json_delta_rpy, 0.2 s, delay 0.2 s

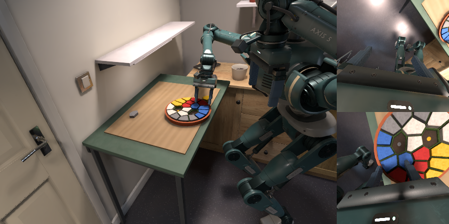R 357 -122 71, 18 32 -93, 87 -49 0, 61. L 284 306 347, 0 0 -100, 0 -100 0, 110. Base. Camera 539 776 626, 0 -83 -55, -99 6 -10

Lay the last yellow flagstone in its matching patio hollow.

{"right": {"position": {"x": -12.5, "y": -35.9, "z": -2.4}, "rotation": {"roll": -6.8, "pitch": 1.6, "yaw": 11.8}}}
